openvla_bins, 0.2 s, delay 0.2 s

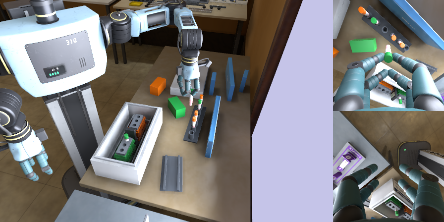R -362 158 642, 0 74 67, -55 -56 62, 41, tips 19 -29 131, 19 29 131, -19 29 131, -19 -29 131. L 84 -76 900, 1 75 66, 36 61 -70, 10, tips 19 13 131, 19 -14 130, -19 -7 128, -19 5 128. Base. Camera 735, 0 -75 -66

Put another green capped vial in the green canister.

128 128 128 128 128 128 94 128 128 128 128 128 128 128 128 128 128 128 128 100 142 110 128 112 112 0 128 128 128 128 128 128 128 128 128 128 128 128 128 128 128
